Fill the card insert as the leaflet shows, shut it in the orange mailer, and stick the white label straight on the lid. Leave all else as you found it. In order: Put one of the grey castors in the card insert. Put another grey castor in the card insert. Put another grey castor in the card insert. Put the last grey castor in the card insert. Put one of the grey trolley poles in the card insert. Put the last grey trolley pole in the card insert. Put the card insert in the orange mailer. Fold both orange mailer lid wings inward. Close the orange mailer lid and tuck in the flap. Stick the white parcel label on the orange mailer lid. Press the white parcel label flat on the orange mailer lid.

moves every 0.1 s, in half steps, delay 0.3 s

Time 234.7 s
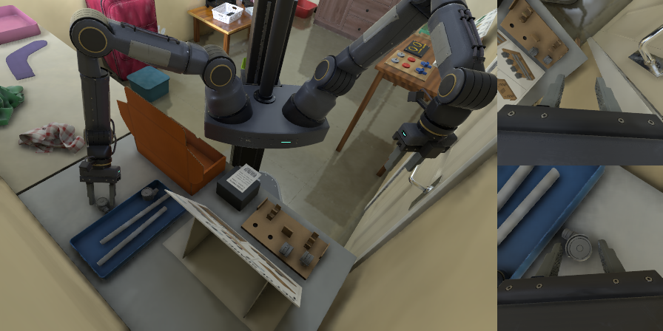C549 R408714376510580441401500483054e419593424 L614621361500600500600500508046e625545436

R511506502488428491500
R510506503491438492500
R508504501492452493500
R507502502495472496500
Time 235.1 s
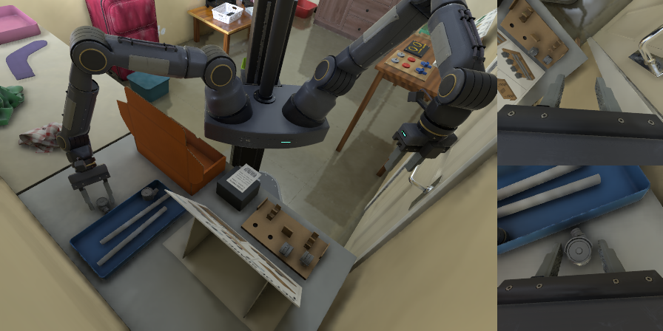C549 R410715376545572448424501435054e418605419 L614621361500600500600500508046e625545436

hold
R501498502500498500500
hold
hold
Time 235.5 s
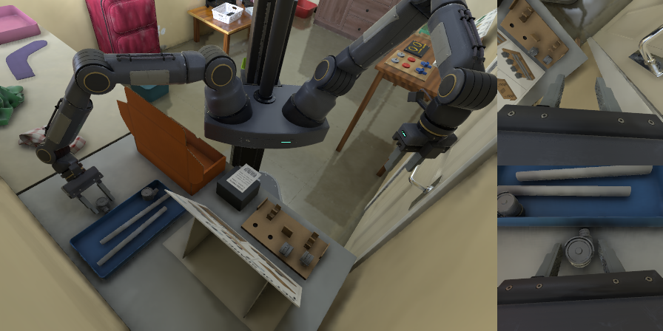C549 R411716376562568461447500415054e418613417 L614621361500600500600500508046e625545437

R501498502500500500460
R501498502500500500460
R501498502500500500460
hold
R501498502500500500490
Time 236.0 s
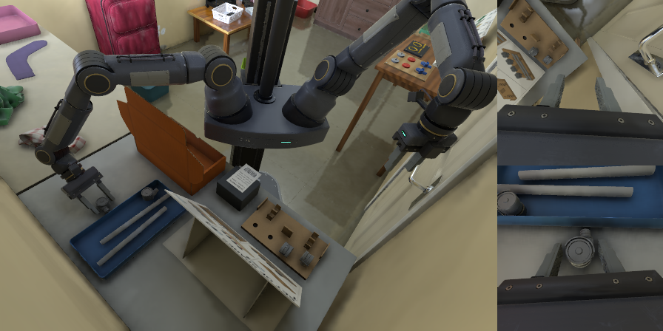C549 R411716376562568462447500415054e418613416 L614621361500600500600500508046e625545436

R501498502500500500490
R501496502500500500490
R506466501498500501500
R511426502497496502500
R532400503495482506500
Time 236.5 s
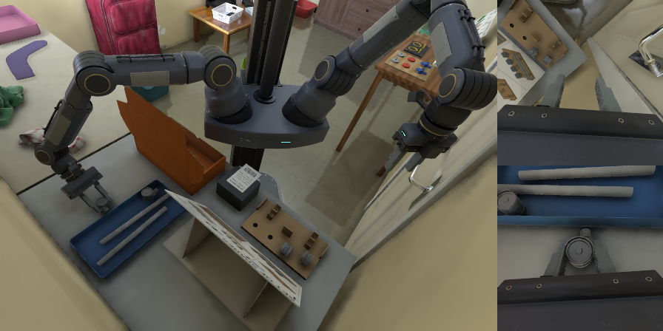C549 R411716376562568462447501415038e418613416 L614621361500600500600500508046e625545436

R564396504493466510500
R589402505491452514500
R602406505488444517500
R604412504487442515500
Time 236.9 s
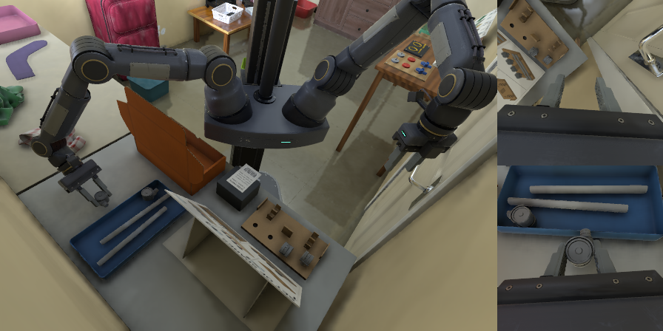C549 R415702377563569465454497411038e422595416 L614621361500600500600500508046e625545436

R604416504485440514500
R606420504484438515500
R610424502482434516500
R613428497482432516500
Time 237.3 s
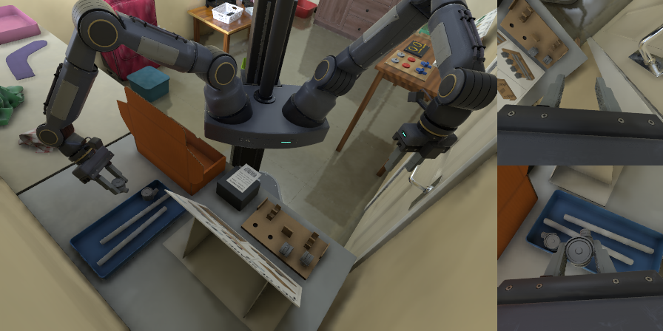C549 R435684378564574482490485402038e434573416 L614621361500600500600500508046e625545436

R614436494481430517500
R616446487477428520500
R618456483476428521500
R615472475473432521500
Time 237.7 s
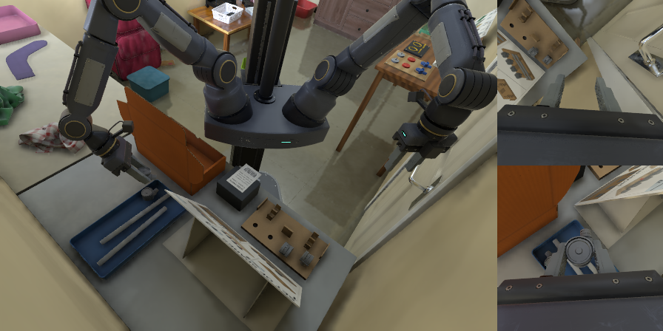C549 R457669378559580501537474411038e447558419 L614621361500600500600500508046e625545436

R617486469470432520500
R615504463467434520500
R617520459465434517500
R616536457464436512500
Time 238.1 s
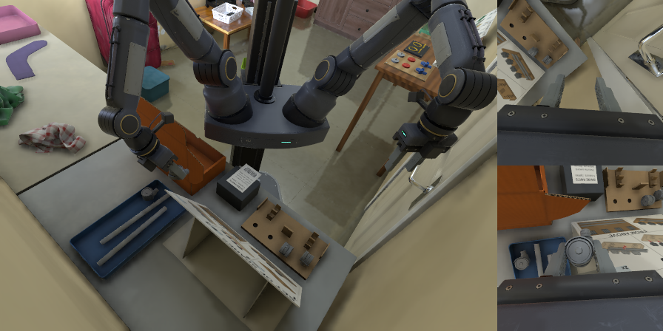C549 R481662374543589511578469446038e458551420 L615621361500600500600500508046e625545437

R614548458462438509500
R608556460462440506500
R608564463462438504500
R606570464463438501500
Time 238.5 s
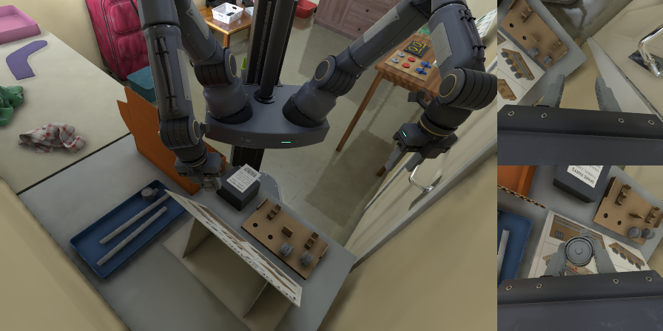C549 R505667366529596505596471495038e466553408 L615621361500600500600500508046e625545437

R603574467462438499500
R601578468459438499500
R600582469459438499500
R591578474463444498500
